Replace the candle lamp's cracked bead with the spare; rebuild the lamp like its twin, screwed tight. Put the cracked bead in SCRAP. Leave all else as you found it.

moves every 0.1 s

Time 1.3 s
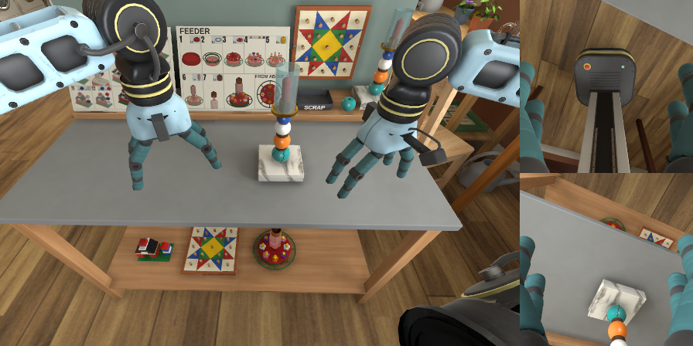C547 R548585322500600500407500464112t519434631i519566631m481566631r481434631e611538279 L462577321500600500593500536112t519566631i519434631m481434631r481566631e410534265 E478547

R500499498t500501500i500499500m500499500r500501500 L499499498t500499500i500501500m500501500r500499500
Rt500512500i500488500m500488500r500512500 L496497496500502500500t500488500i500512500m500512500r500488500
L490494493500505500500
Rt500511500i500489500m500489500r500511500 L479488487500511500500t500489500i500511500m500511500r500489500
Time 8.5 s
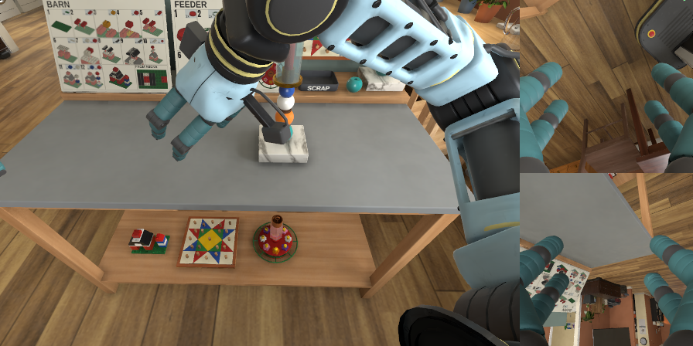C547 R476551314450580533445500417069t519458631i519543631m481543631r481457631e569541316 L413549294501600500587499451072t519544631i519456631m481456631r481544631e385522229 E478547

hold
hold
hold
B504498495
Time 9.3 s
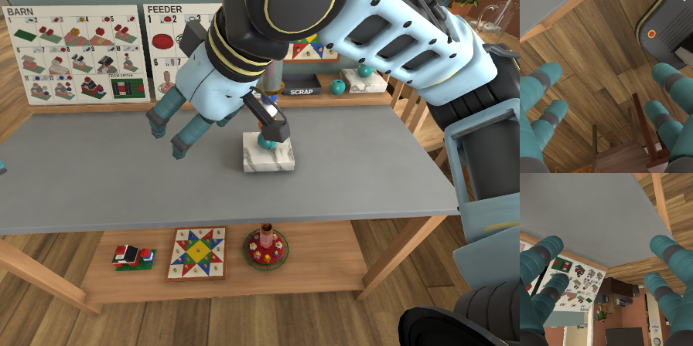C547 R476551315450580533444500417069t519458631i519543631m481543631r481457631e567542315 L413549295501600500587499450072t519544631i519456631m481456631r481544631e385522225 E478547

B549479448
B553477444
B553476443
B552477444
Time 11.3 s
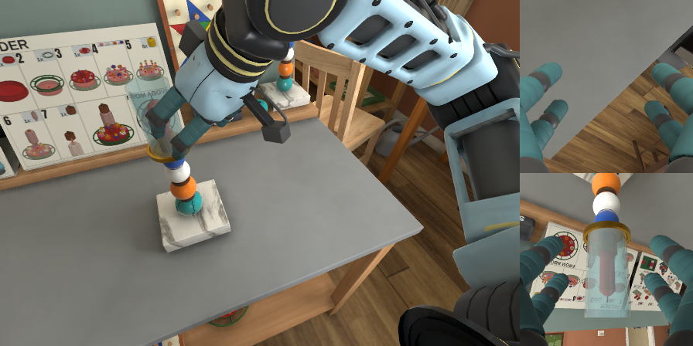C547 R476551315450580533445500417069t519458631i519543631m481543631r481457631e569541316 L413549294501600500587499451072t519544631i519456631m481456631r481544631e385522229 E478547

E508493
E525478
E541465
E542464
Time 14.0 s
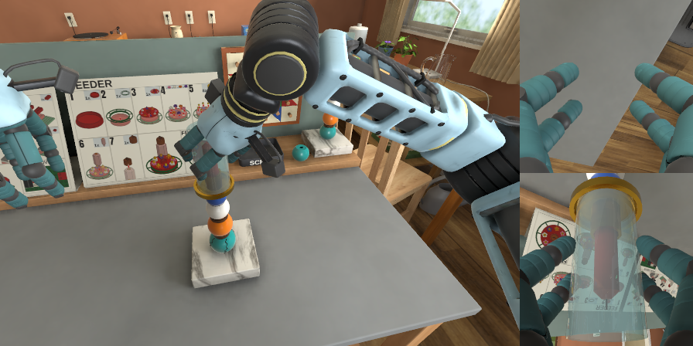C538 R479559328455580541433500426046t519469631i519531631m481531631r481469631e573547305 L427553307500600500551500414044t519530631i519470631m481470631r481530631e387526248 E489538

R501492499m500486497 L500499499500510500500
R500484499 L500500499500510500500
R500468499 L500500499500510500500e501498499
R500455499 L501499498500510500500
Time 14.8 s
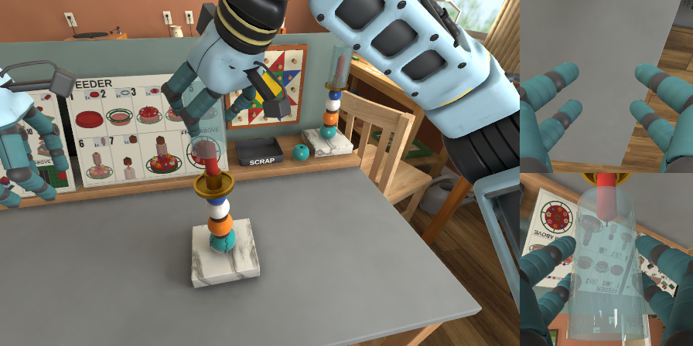C538 R479537329456580540432500426046t519469631i519531631m481531631r481469631e567536303 L427552307500600500532500405044t519530631i519470631m481470631r481530631e388525247 E489538

R538475510501505500500e521493493 L501500500500510500500
R555489515501507500500e536502492 L501500500500510500500
R566502519501509500500e548511490 L504499500500510501500
R570512519500509500500 L508498502501510501500
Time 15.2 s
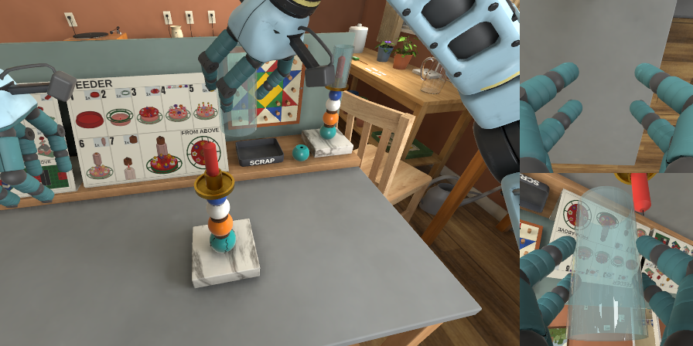C538 R493532333458580544428500431046t519469631i519531631m481531631r481469631e576536301 L427553307501600500521500402044t519530631i519470631m481470631r481530631e388526247 E489538

R568523519500509500500 L519496506501509500500
R565532518500509500500 L531495512500509500500e520490518
R561541517500509499500 L546493519500509500500e532486528
R559546516499508499500 L558491525500510500500e543484534
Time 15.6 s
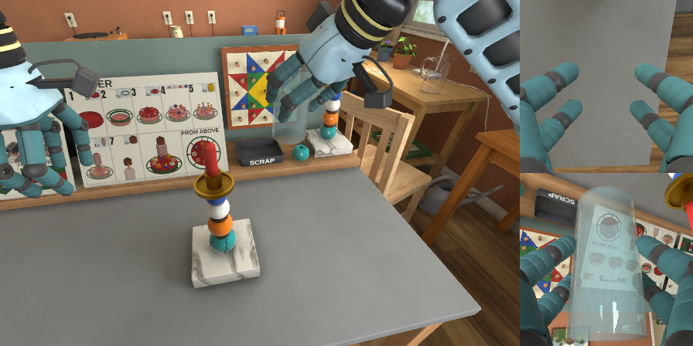C538 R512539339461579547422500437046t519469631i519531631m481531631r481469631e593545295 L433552309500600500512500401044t519530631i519470631m481470631r481530631e393523252 E489538

R556549515499507499500 L566490528500510500500e551485538
R555551514499507499500 L569490529501510500500e557488538
R554551514500507499500 L570490529501510500500e563491536
R554551514500507499500 L569491528501510499500e568495532
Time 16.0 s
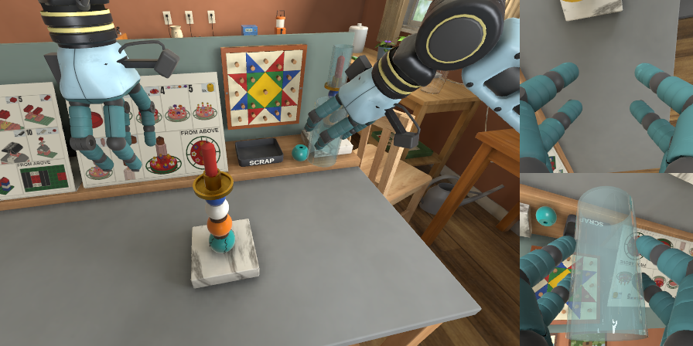C538 R532557344466580550417500444046t519469631i519531631m481531631r481469631e606553284 L455548319499600499500499400044t519530631i519470631m481470631r481530631e409518264 E489538

R553550514500507500500 L565494526501510499500e568499528
R553550514500507500500 L558500523501509499500
R552550514500507500500 L542513517501509500500
R550547513500507499500 L525526510501509500500
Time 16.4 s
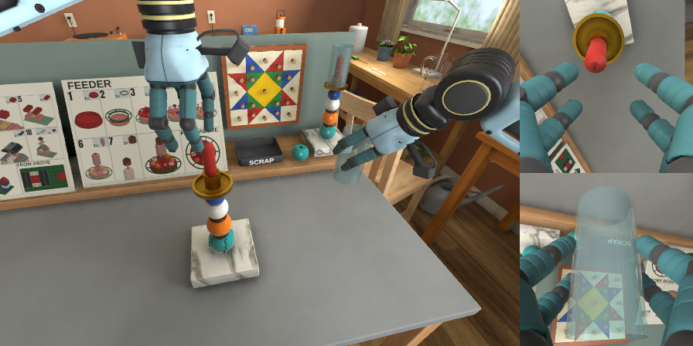C538 R546571349469580552413499450046t519469631i519531631m481531631r481469631e616558271 L473547327500600499491499400044t519530631i519470631m481470631r481530631e429519271 E489538

R541539510500506499500 L511532505501508499500
R530529507500505499500 L503530501
R518517504 L500520499500503499500
R510508501 L499511498
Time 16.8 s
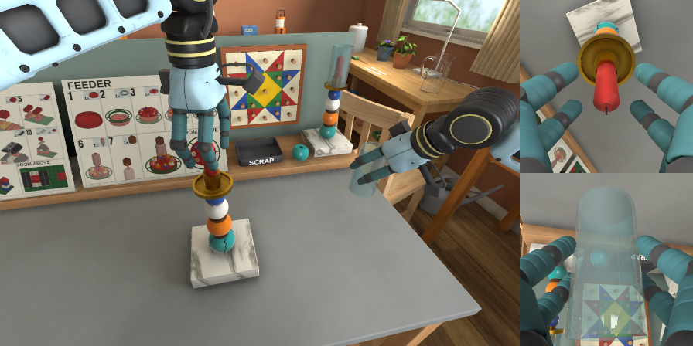C538 R560584353473580554410500456046t519469631i519531631m481531631r481469631e619558263 L478557329500600500483500401044t519530631i519470631m481470631r481530631e428522274 E489538

hold
hold
hold
L499499499
hold
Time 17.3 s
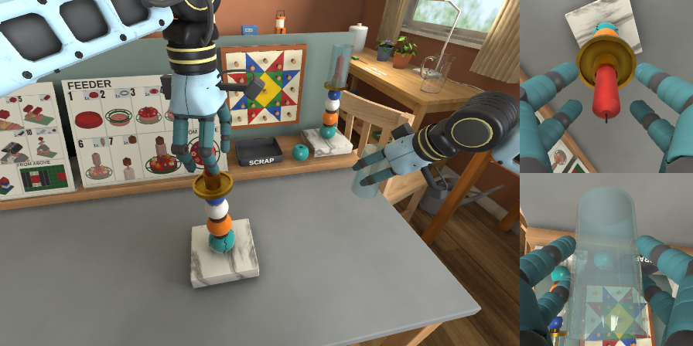C538 R561585353474580554410500456046t519469631i519531631m481531631r481469631e619558262 L478558329500600500483500402044t519530631i519470631m481470631r481530631e427523274 E489538

hold
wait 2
R498498499
L498499498
R498498499
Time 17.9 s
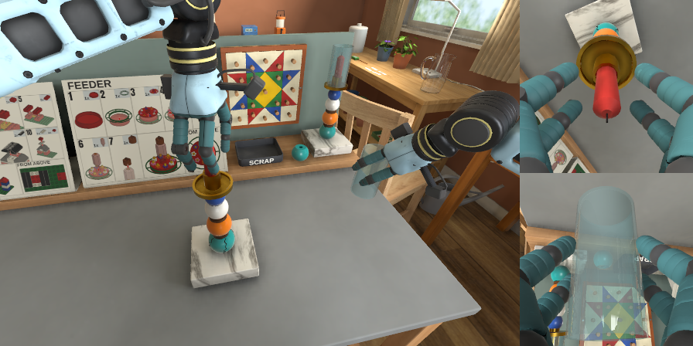C538 R561585353474580554410500456046t519469631i519531631m481531631r481469631e619558263 L478558329500600500483500402044t519530631i519470631m481470631r481530631e428523274 E489538

hold
hold
R499507498 L499500498501501500500
R500517498
R500535498 L500500499501502500500
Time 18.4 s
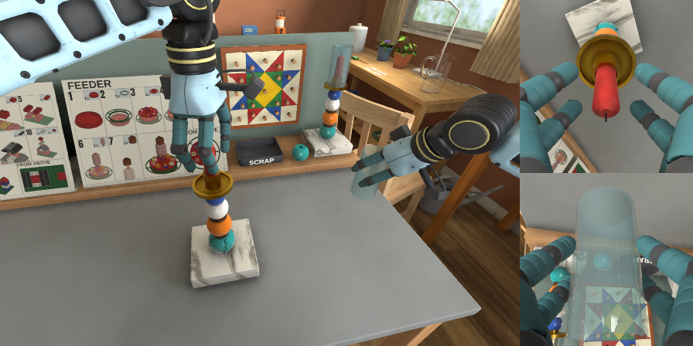C538 R561587353474580554410500456046t519469631i519531631m481531631r481469631e619558262 L477558329500600500482500402044t519530631i519470631m481470631r481530631e427523274 E489538

R500550498 L500501499500503500500
R500557498 L500501499500504500500
R499557498499500500500 L499502498500505500500t500495500i500505500m500505500r500495500
R499547498 L499502498500505500500t500489500i500511500m500511500r500489500
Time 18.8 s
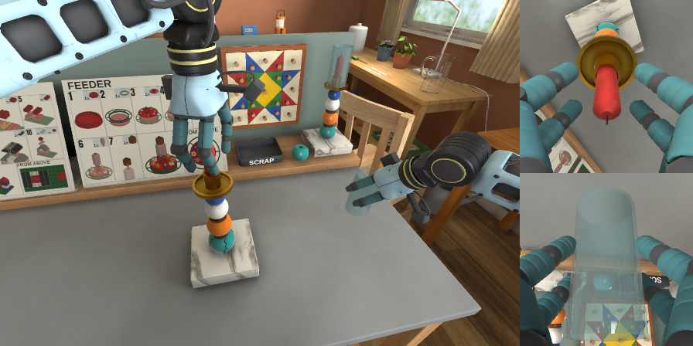C538 R561603353474580554410500456046t519469631i519531631m481531631r481469631e620559261 L478558329500600500478500402043t519530631i519471631m481471631r481529631e427523274 E489538

R499534497 L499502498500506500500t500489500i500511500m500511500r500489500
R499520497 L499502498500506500500t500498500i500504500m500504500r500496500
Rt500506499i500489498m500489498r500511498 L499502498500506500500t500497500i500503500m500503500r500497500
R499503499500499499500t500502500i500496500m500496500r500504500 L499502498500506500500i500503499m500503499r500497499
